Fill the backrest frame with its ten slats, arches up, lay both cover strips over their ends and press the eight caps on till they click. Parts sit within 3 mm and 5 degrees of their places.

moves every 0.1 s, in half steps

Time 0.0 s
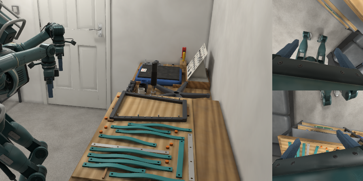C522 R397643585500600500477500597110e358592522 L393633660500600499523499403110e367592729

hold
R500494500 L500494500
R500480500e500482500 L500480500e500482500
R500464500e500464500 L500466500e500464500
R500458500e500454500 L500458500e500456500
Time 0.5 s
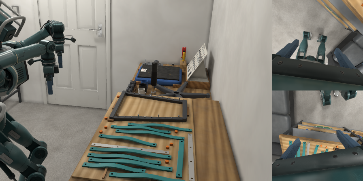C522 R397638585500600500477500597110e358588522 L393628660500600499523499403110e366588728

R500464500e501460498 L500464500e502460501
R500476500e501474498 L500476500e502474501
hold
hold
hold
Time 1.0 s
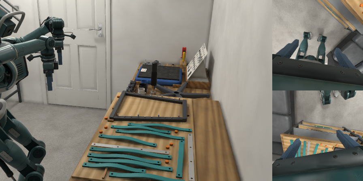C522 R397634585499600500477500597110e358583522 L393624660500600499523499403110e367583729

hold
L500498500
R500500500500500500460 L500498500498502499500
R500500500500500500460 L501500498498506496500
R500500500500500500460 L500502497498512490500
R500500500500500500460 L498502496496520486500
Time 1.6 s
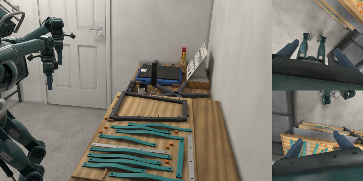C522 R397634585500600500477500597089e358583522 L393624660504600498518497402110e366583729

R500500500500500500460 L498502496494526482500
R500500500500500500460 L501502496494528479500
L499502494492530478500
L499500494492530478500
L499502494492530478500
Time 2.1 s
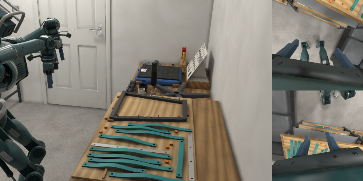C522 R397634585500600500477500597044e358583522 L393624658520597489492490401110e364585735

L498502493494530479500
L498502493494528479500
L498500493492528478500
L498500493492530478500e486514527
L498500493494530479500
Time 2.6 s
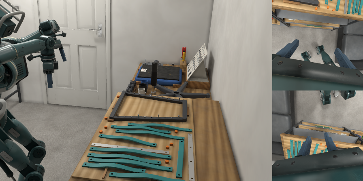C522 R397634585500600500477500597040e358583522 L392624657535591476464489407110e362590742

L497500495494524482500
L498500496495516488500
L500500497498510493500
hold
hold
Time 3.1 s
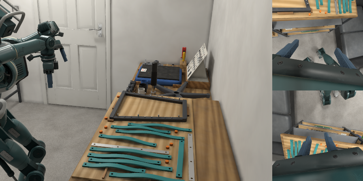C522 R397634585500600500477500597040e358583522 L392624656540586468451491414110e360592746

hold
B501499501
B503496505
B506491511
B510486518
B513482525
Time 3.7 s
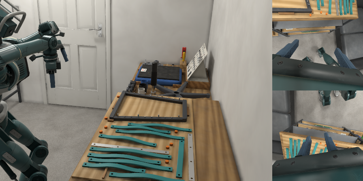C522 R400634586500600500475500597040e364583521 L394624656541586469453490412110e360592744

B517478531
B520474536
B522470540
L501502498 B524467544
B526465547
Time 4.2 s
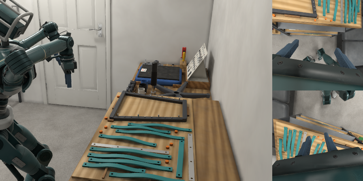C522 R422634588500600500462500592040e393583519 L405624656545586475466490407110e359592740

B528464549
B529464550
B529463551
B528463551
B527464550
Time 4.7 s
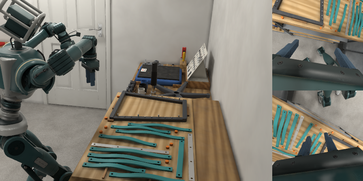C522 R449634595499600500445500584040e433583522 L420625659548586483483490402110e359592733

B526466547
B525468544
B523470540
B520473536
B516477531
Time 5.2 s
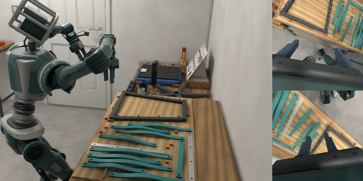C522 R470634605499600500433500574040e466583531 L432625664550586491499490400110e361592728

B513482525
B510486518
B507491512
B503496506
hold
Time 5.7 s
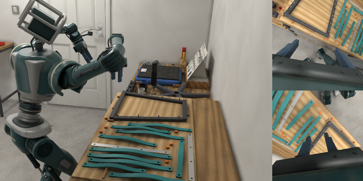C522 R478634610499600500428500570040e479583535 L437625666551586494505490401110e361592725

R497498500
hold
hold
hold
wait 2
R503500500500504500500
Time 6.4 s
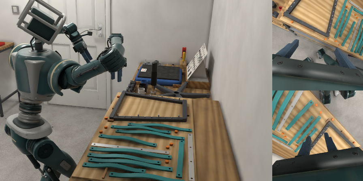C522 R478634610500600500429500570040e479583535 L436625666551586494505490401110e361592725

R507500498500510500500
R514500496501518498500
R521500494503526500500e493502489
R528500492504536498500e490500487
R534500489504544498500e489502485
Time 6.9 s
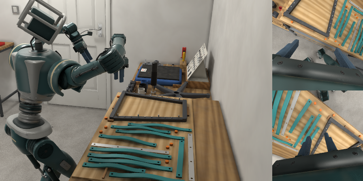C522 R482634609500600501443499582040e478583533 L436625666551586494505490401110e361592725

R540502486506552499500e488506483
R546504481506558499500e488508480
R550504477506566499500e487508479
R554506472506572499500e485508477
R558508467507578501500e485512475
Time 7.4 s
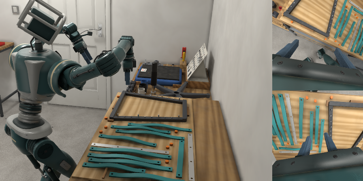C522 R494635604502600506495495600040e474585528 L436625666551586494505490401110e361593725

R560510461509582502500e483514473
R562516455509588502500
R562520450507592504500
R561524444509594505500e485522475
R562528440509596505500e486528473
